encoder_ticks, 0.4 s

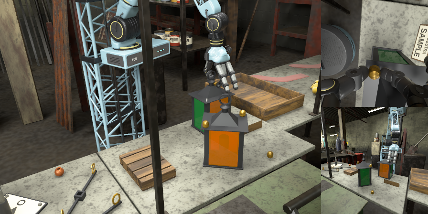R joints -7 27 1 122 -1 31 22, 590 77 978, 0 0 -100, 97 -23 0, 19, tips 0 -22 176, 30 99 175, 0 20 178, -30 106 171. Torso joints 567. Base. Camera 1318 -1059 1486, -63 65 -42, 74 67 -6
1963,2358,2058,3441,2040,2396,2297,19,0,-22,176,30,99,175,0,20,178,-30,106,171,567,0,0,2048

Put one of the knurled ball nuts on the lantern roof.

2059,2362,2174,3441,1931,2400,1940,23,0,-25,176,30,99,175,0,22,178,-30,106,172,567,0,0,2048
